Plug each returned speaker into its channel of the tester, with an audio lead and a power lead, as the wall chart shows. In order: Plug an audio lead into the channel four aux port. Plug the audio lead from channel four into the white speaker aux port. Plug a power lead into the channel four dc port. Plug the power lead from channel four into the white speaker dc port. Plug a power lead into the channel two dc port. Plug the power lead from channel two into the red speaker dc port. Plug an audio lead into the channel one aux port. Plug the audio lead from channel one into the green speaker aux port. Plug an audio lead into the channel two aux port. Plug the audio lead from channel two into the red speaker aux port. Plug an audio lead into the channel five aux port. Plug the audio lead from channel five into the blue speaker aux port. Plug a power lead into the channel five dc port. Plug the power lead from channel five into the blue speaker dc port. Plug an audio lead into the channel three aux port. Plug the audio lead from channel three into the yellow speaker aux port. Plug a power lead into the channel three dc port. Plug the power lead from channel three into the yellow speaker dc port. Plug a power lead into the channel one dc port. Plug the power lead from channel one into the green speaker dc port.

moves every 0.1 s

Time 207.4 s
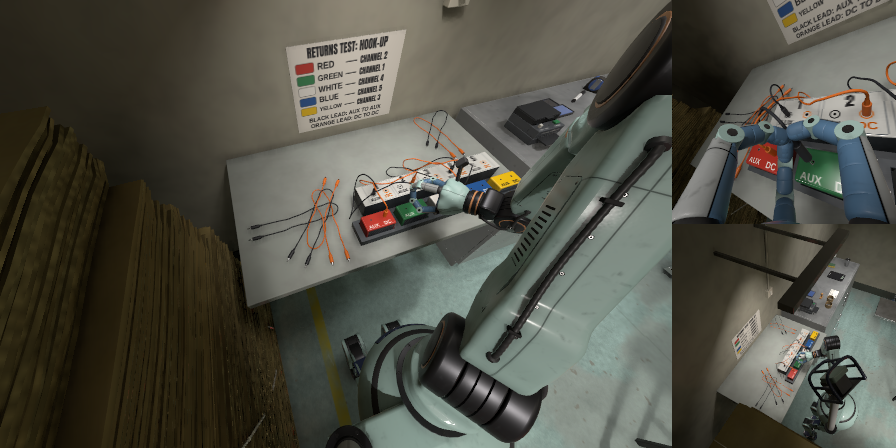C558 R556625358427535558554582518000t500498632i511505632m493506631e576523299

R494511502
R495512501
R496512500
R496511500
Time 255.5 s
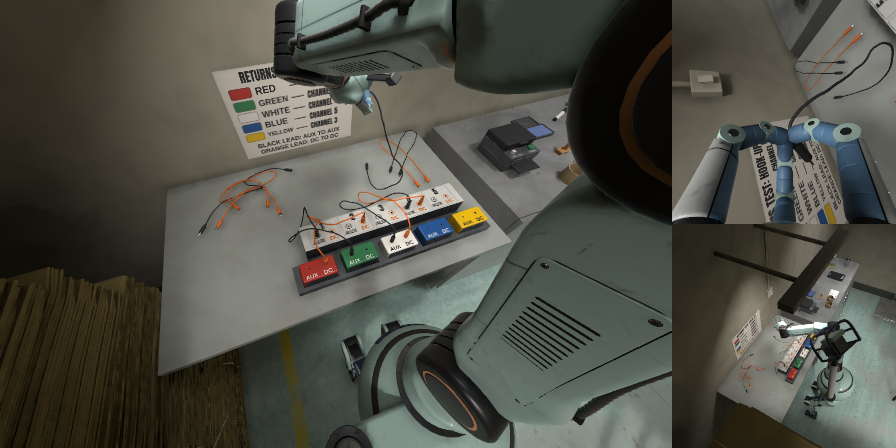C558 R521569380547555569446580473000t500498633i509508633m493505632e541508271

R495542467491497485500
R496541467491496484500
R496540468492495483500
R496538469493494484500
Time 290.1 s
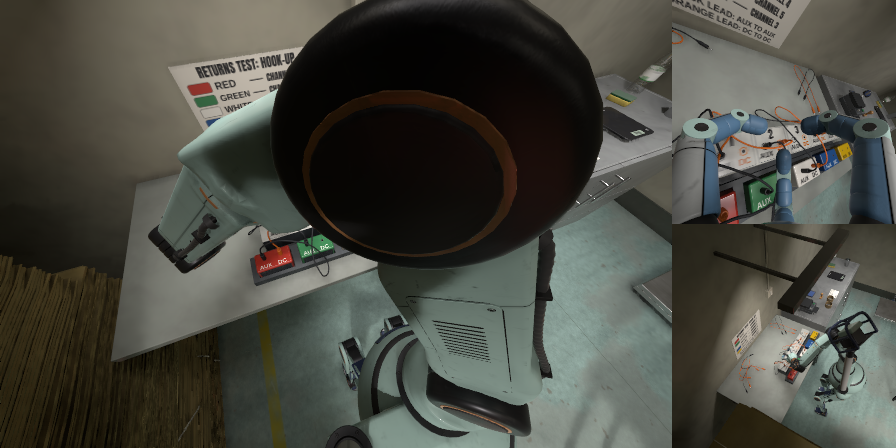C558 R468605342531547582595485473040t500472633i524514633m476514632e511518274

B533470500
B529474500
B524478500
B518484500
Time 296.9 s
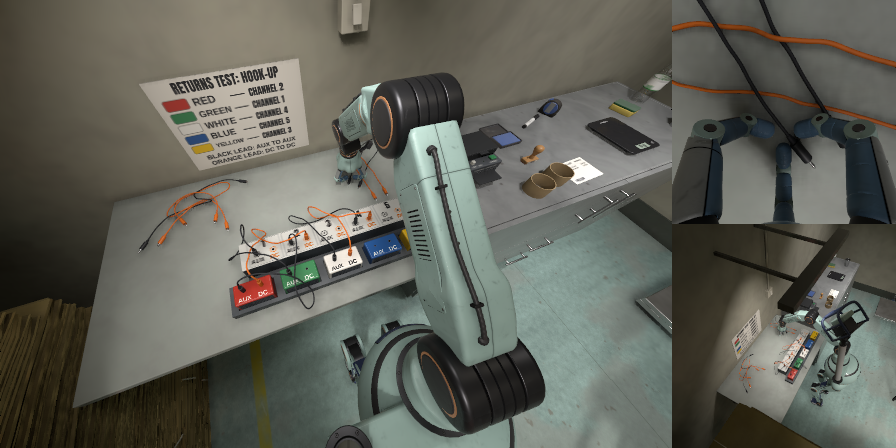C558 R517661406508598520510519402022t500480632i517510633m485508630e530550326

Rm491507506
Rm490507507
R500505500m490508507
Rm489508507
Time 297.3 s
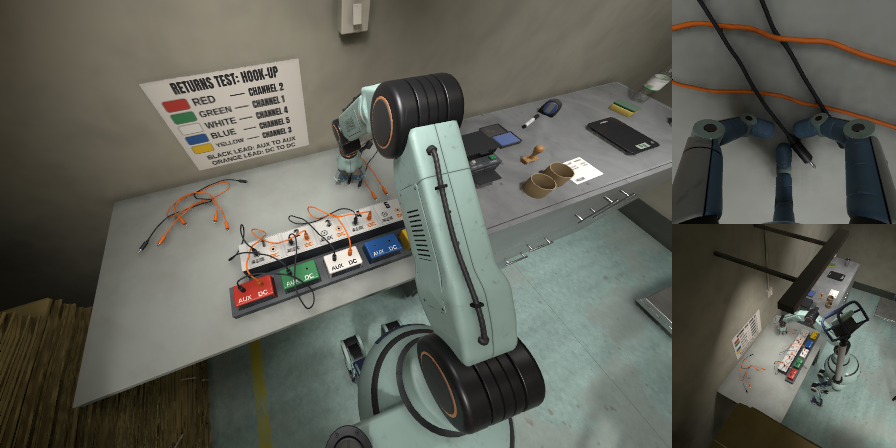C558 R517661406508598520510519402022t500480632i517510633m485509630e530550326

Rm489508508
Rm488508508
hold
R499506499m487509509
Rt500505500i496498500m497502506
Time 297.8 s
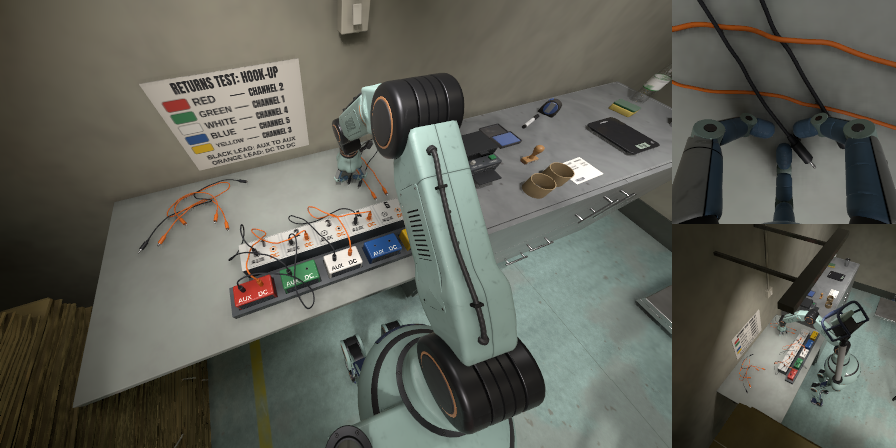C558 R517661406508598520510519402022t500480632i517510633m485509630e530550326

R500507499m501500503
R501507499t500505500i495498500m501499502
R502507500t500504500i496498500m502499502
R502508500t500504500i496498500
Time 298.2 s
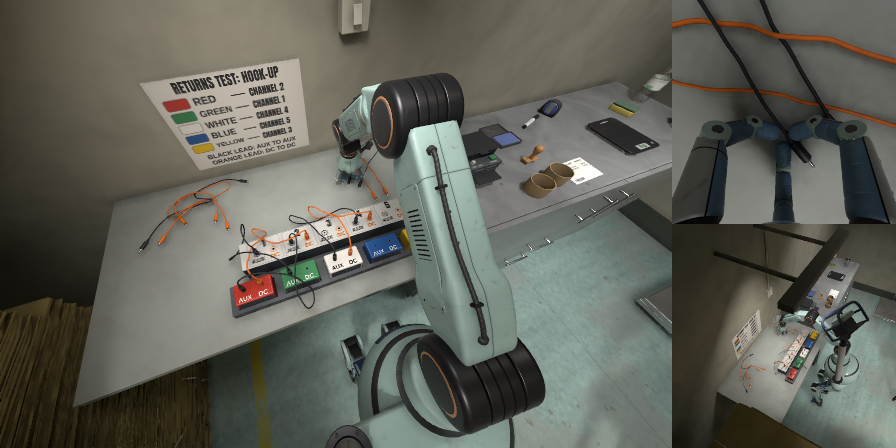C557 R517662406508598520510519402011t500486632i512507632m488506630e530550327

R502508500t500504500i496498501
R502508501t500504500i501501501m497503503
R502509501t500505500
Rt500505500
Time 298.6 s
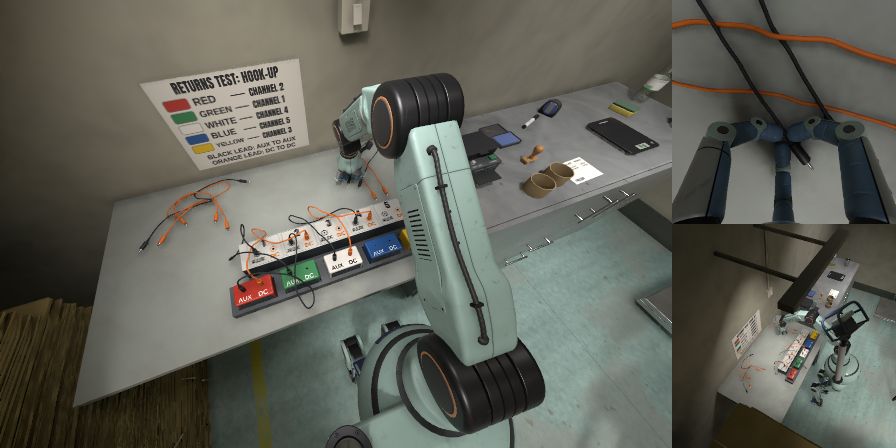C557 R517662406508598520510519402008t500490633i511506632m488506629e530550327

Rt500505500
Rt500505500
Rt500505500
Rt500505500
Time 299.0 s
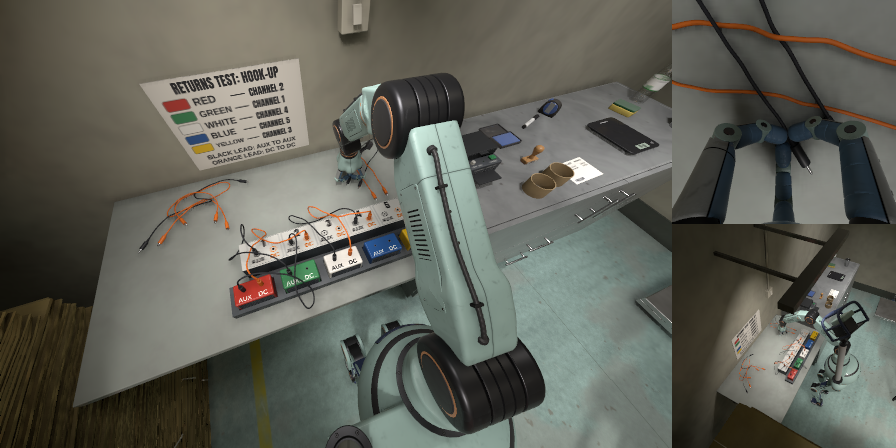C557 R517662406507598520510519402006t500496632i512507632m487506630e530550327

Rt500505500
Rt500503498i496497498m502500501
R501506499t500508493i487492491m510495494
R501502499t500513488i481488484m517491488
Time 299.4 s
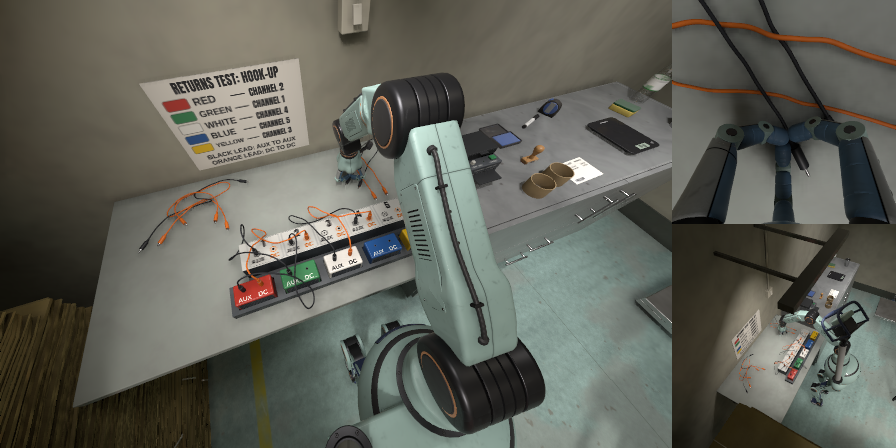C558 R517662406508598520510519402002t500498632i511507631m490505628e530550326

R501496500t500514487i480488482m517491487
R501490500t500515488i480488483
R500484500t500513490i482489486m513493490
R500481501t500510493i486491491m509495494
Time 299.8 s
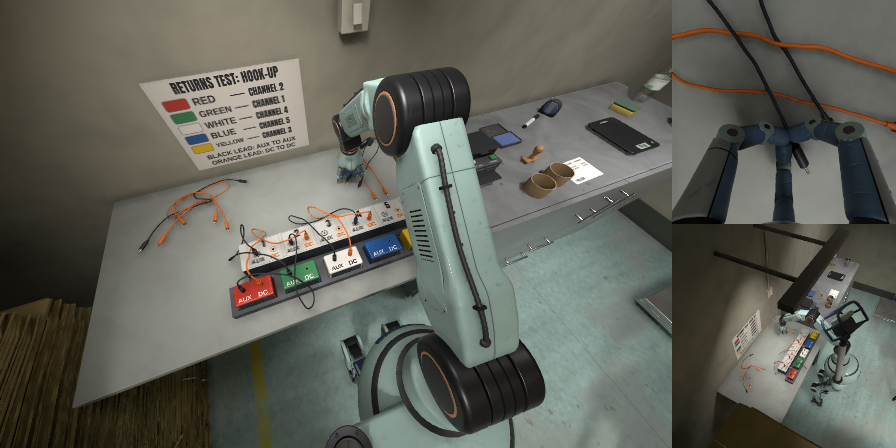C558 R517657406508598520511519402001t500498632i511507631m491505630e530548325

R500481501t500507495i490493494m506497497
R500484500m506497496
R500491500t500508494i489493493
hold
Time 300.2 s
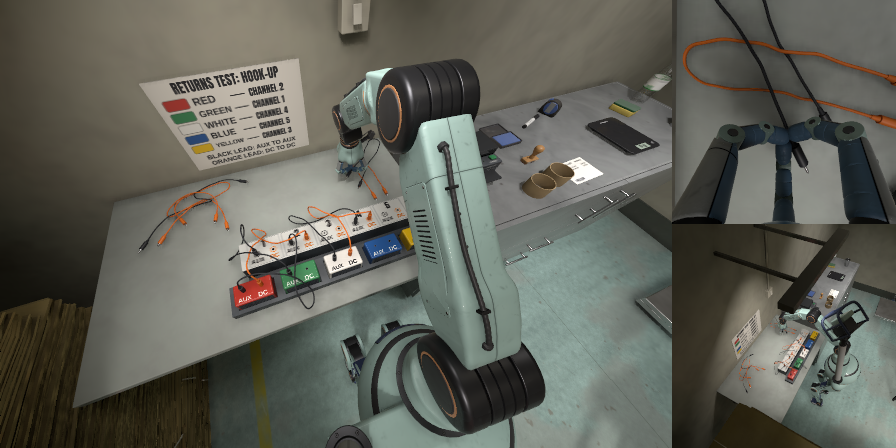C558 R517651406508598520511519402001t500498633i511507632m491505630e531544323

hold
hold
R500500499
R498501496498502501500i489492492
R497503494496504502500
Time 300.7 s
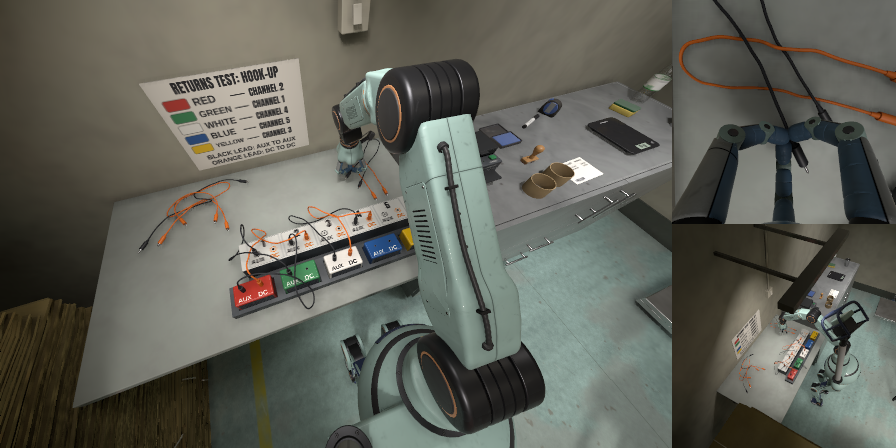C558 R517652405508598519509518402001t500498633i511507632m491505630e531545323

R496504492495505502500
R495505490494506503500
R494505488493506504500
R494506487493507504500
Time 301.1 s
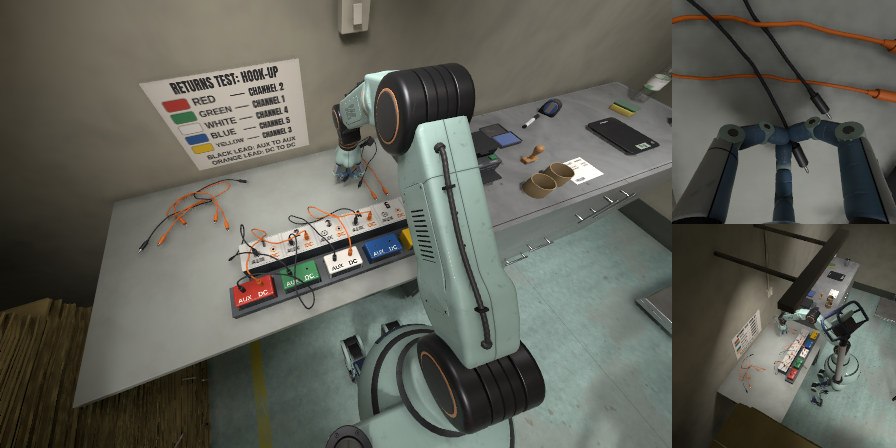C558 R515654400504600508499508400001t500498633i511507632m491505630e531546324

R495506488493507504500
R495507489493506504500
R496509491495504502500
R496511492497502501500
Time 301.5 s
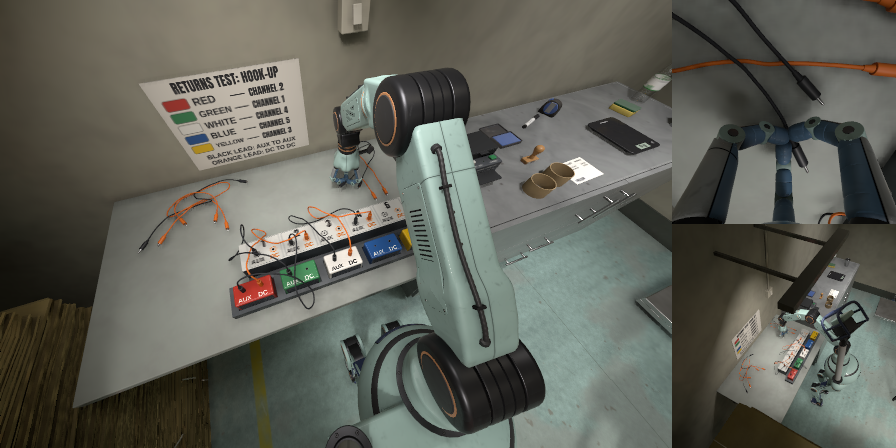C558 R512657395501600500491500400001t500498633i511507632m491505630e531548325

R497511495
R499510497
R500506499
hold
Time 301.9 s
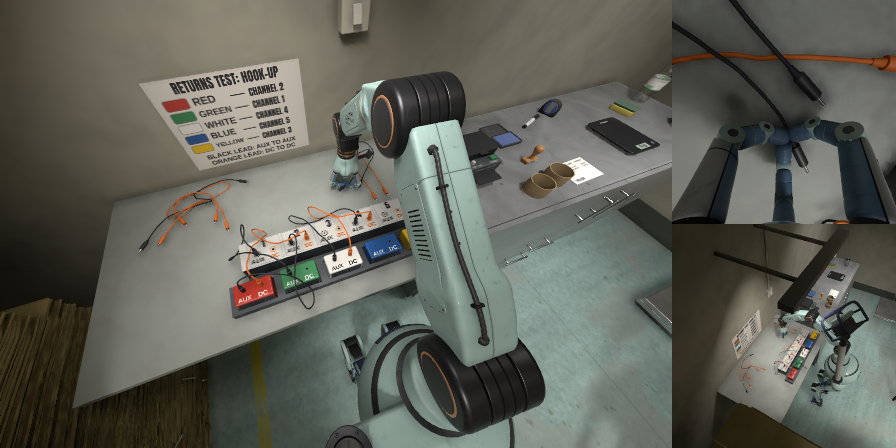C558 R512661394500600499491499400001t500498633i511507632m491505630e530549326

hold
hold
Rt500502496i493495495m503499498
Rt500491499i500499498m498502500
Rt500484500i505502500m493504502
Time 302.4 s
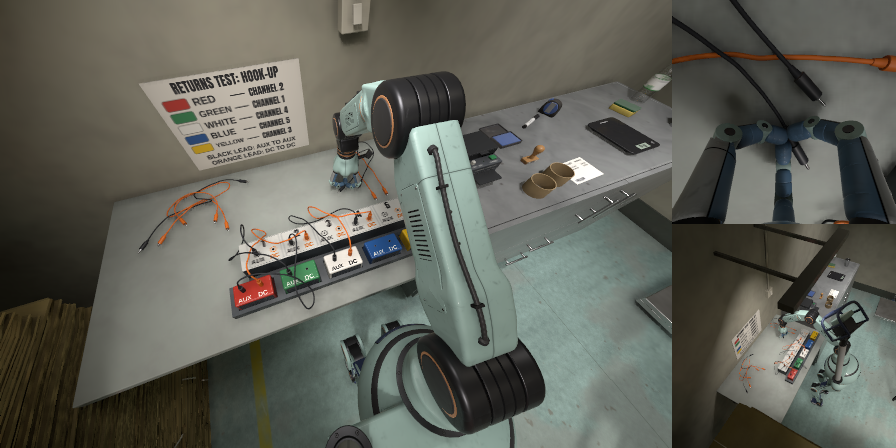C558 R512661394500600500491500400004t500494632i511506631m490505630e530549326

Rt500484501i506504501m493505503
hold
Rt500496500i503502501
hold
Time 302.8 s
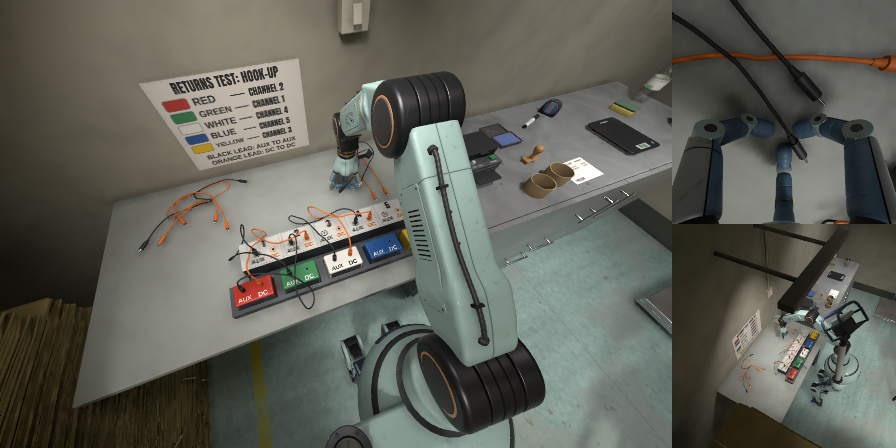C558 R512661394500600499491500400022t500480633i517510633m484509633e530549326

hold
R500502499t500501500
R499503499
R499504498
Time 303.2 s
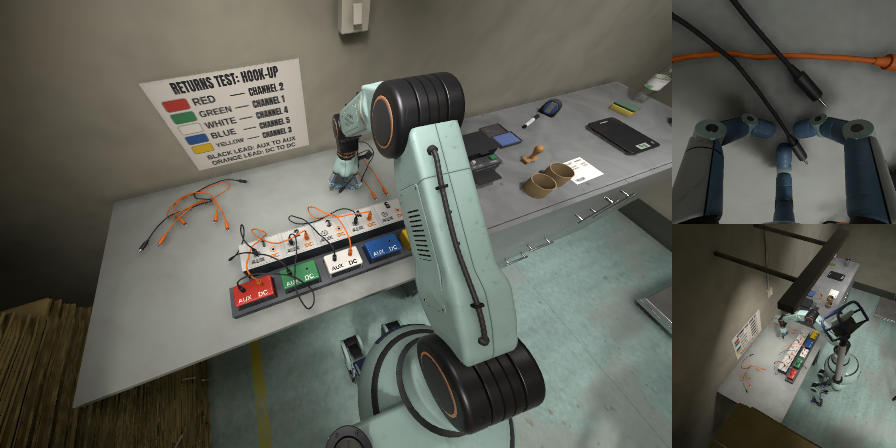C558 R511661394500600500491500400022t500481633i517510633m484509633e530549326

R499504498
hold
R500503499500500500500
Rt500499500
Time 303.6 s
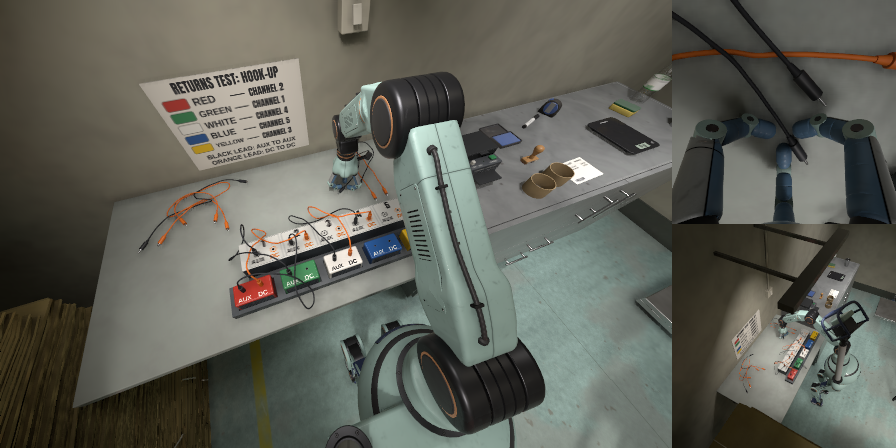C558 R511662394500600500491500400021t500481632i517509632m484509632e530549326

hold
hold
Rt500504500i496498500m504498500
hold
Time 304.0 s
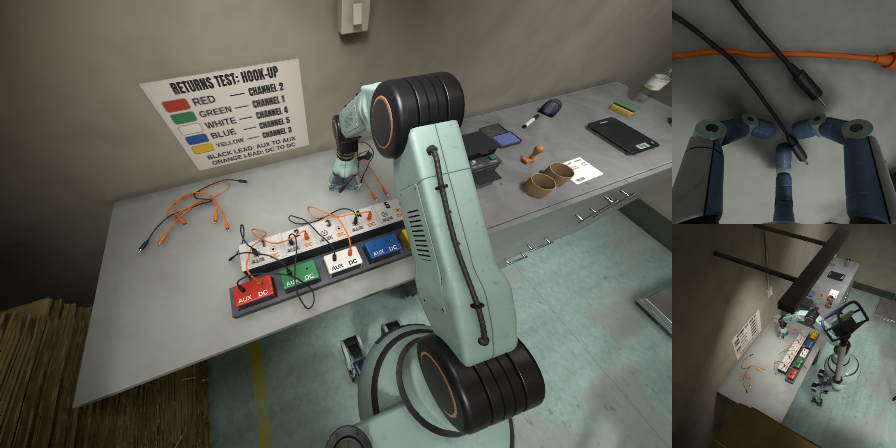C558 R511662394500600500491500400018t500483632i515508632m485508632e530549326

Rt500504500
Rt500504501i496498501m504498501
Ri496498501
Rt500504501i501501501m499501501
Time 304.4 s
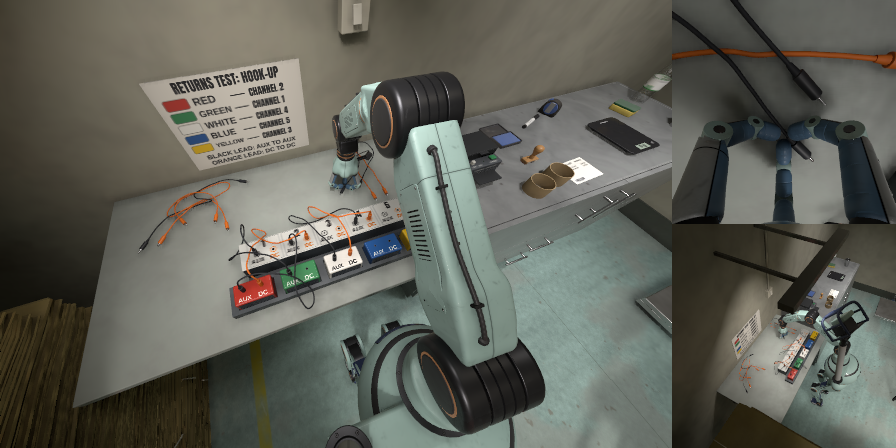C558 R511662394500600500491500400010t500487633i512506633m489506633e530549326

Rt500504500
Rt500505500
Rt500504500
Rt500504501
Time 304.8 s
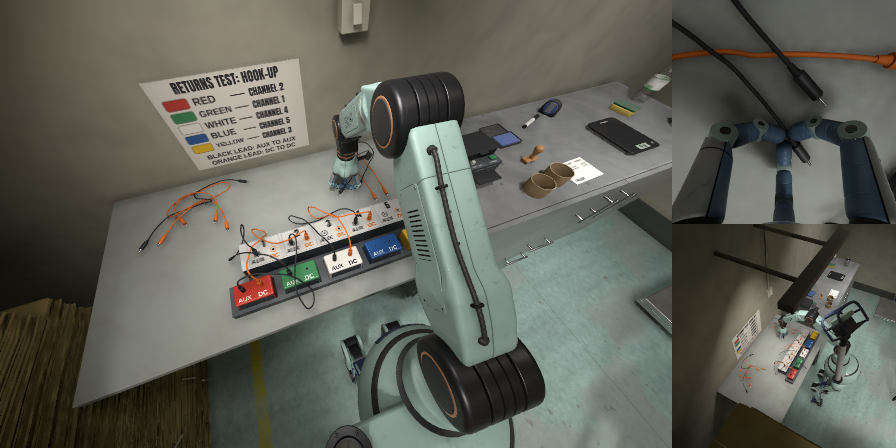C558 R511662394500600500491500400008t500493632i513507632m488507632e530549326

Rt500504501
Rt500504501
Rt500505500
Rt500502499i497498499m503498499
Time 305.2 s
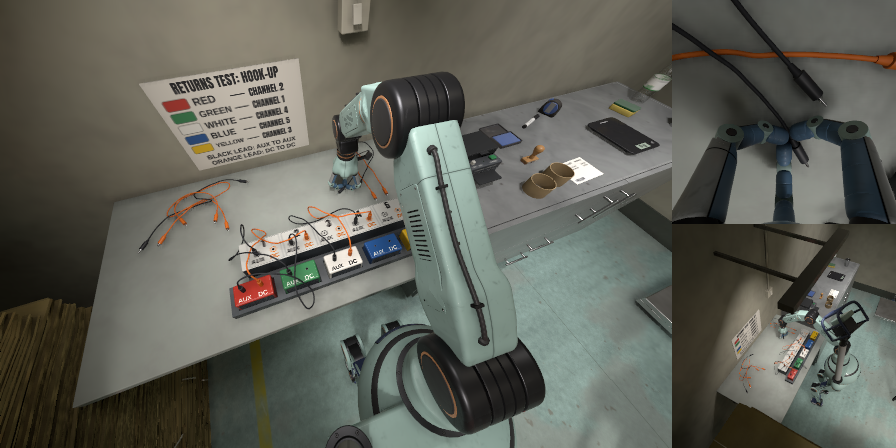C558 R511662394500600500491500400006t500498632i513508632m488507632e530549326

Rt500507494i488493492m512493492
Rt500512489i481488485m519489485
Rt500514488i480487483m519489483
hold
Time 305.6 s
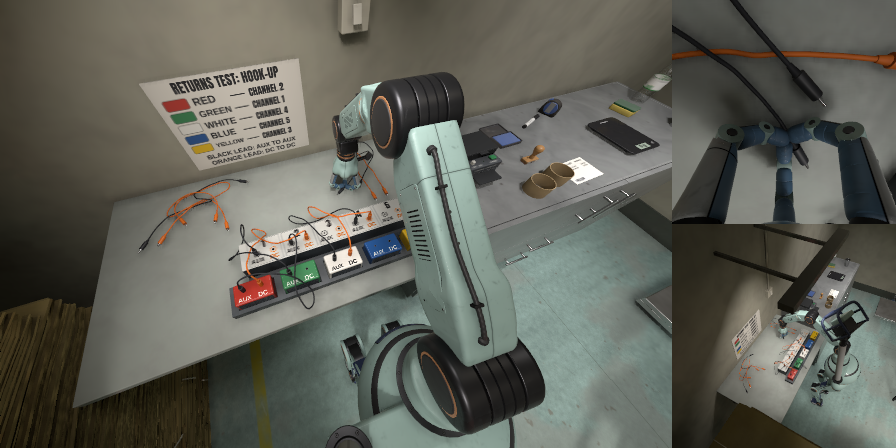C558 R511662394500600500491500400000t500498631i510507631m492505630e530549326

hold
Rt500514489
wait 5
R500498499
R500495499
R500491500t500511491i485489487m514491488
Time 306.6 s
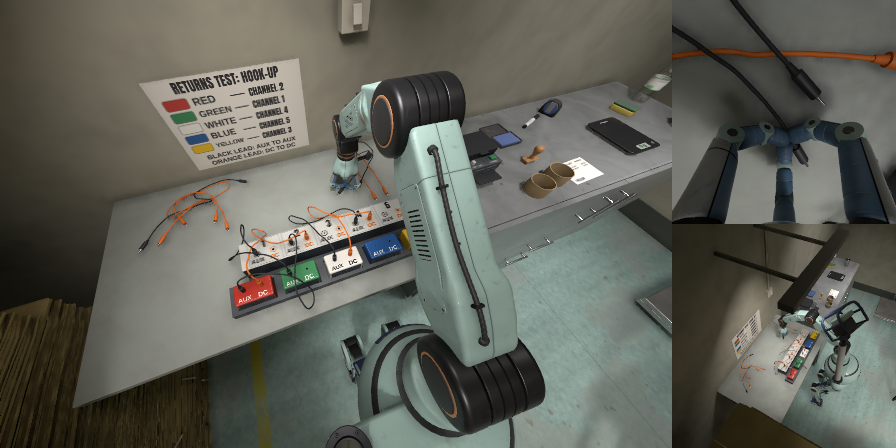C558 R511661393500600500491500400000t500499631i510507631m492505630e530549325

R500489500t500508494i489492492m509494493
R500486501t500506496i491493494m507495495
R500484500
R500484500
